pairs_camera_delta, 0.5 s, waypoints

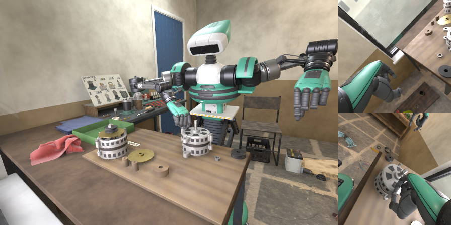R 62 78 764, 4 96 26, 69 16 -70, 1, tips 18 36 106, 19 58 108, 7 44 66, -10 40 59, -21 39 54. L 404 6 495, 5 97 25, 72 -21 66, 19, tips 15 -23 124, 15 -71 125, 6 -44 74, -10 -40 66, -21 -39 60. Base. Camera 371, -5 -97 -25

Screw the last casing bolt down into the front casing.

R: position x=-1 y=+1 z=+2 rotation rx=+3.3 ry=+59.1 rz=+15.1 thumb thumb_x=+1 thumb_y=+9 thumb_z=-5 index index_x=+2 index_y=-13 index_z=-8 middle middle_x=+0 middle_y=+1 middle_z=-3 ring ring_x=-1 ring_y=+1 ring_z=-2 little little_x=+0 little_y=+1 little_z=-2 | L: position x=+0 y=+0 z=+0 grip=+1 thumb thumb_x=+0 thumb_y=+0 thumb_z=+0 index index_x=+0 index_y=+0 index_z=+0 middle middle_x=+0 middle_y=+0 middle_z=+0 ring ring_x=+0 ring_y=+0 ring_z=-1 little little_x=+0 little_y=+0 little_z=+0 | base forward=+0 left=+0 turn_left=+0.0
